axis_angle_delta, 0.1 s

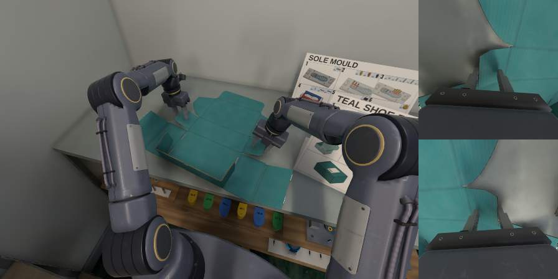R 539 21 32, 3 20 -98, -11 -97 -20, 42. L 578 391 34, -2 -20 -98, -10 -97 20, 42. Base. Head 23 50. Camera 44 31 630, 59 25 -77, 39 -92 0

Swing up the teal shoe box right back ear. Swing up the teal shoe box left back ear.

right position: 0.1 1.6 2.4; rotation: 0.93 -0.23 0.29 0.5; gripper: 4.0
left position: -0.2 -1.6 2.1; rotation: -0.93 0.17 -0.31 0.6; gripper: 4.0
base: 0.0 0.0 0.0
head: -0.1 -0.1
